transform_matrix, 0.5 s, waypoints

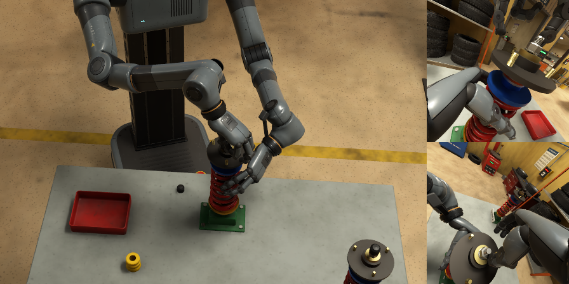R 694 50 367, -1 0 -100, 77 64 -1, 48, tips 15 12 124, 26 77 125, 6 77 124, -13 40 66. L 663 43 232, -23 -85 -47, -96 27 -1, 96, tips 17 13 122, 29 -106 123, 6 -107 125, -13 -40 67. Base. Camera 1735 -346 1725, -61 20 -77, 27 96 3
right matrix: -0.635 0.772 -0.010 0.694 0.772 0.635 -0.002 0.050 0.005 -0.009 -1.000 0.367; gripper: 0.048; thumb: 0.015 0.012 0.124; index: 0.026 0.077 0.125; middle: 0.006 0.077 0.124; ring: -0.013 0.040 0.066
left matrix: -0.141 -0.962 -0.234 0.663 -0.453 0.272 -0.849 0.043 0.880 -0.013 -0.475 0.232; gripper: 0.096; thumb: 0.017 0.013 0.122; index: 0.029 -0.106 0.123; middle: 0.006 -0.107 0.125; ring: -0.013 -0.040 0.067
base: 0.000 0.000 0.000

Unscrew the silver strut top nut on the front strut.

right matrix: -0.636 0.772 -0.007 0.680 0.772 0.636 0.000 0.073 0.004 -0.005 -1.000 0.367; gripper: 0.040; thumb: 0.020 0.020 0.123; middle: 0.006 0.077 0.125; ring: -0.013 0.040 0.067
left matrix: -0.141 -0.962 -0.234 0.663 -0.453 0.273 -0.849 0.042 0.881 -0.013 -0.474 0.232; ring: -0.013 -0.041 0.068
